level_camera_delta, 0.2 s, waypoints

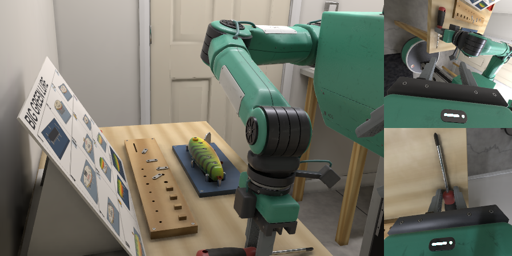R 115 389 494, -6 100 -2, 26 0 -96, 27. L 197 151 347, -20 71 68, -19 -71 68, 54. Base. Camera 387, 1 34 94, 100 -3 0

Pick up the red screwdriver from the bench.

R500481500500500500473 L500500500500500500500 B500500500
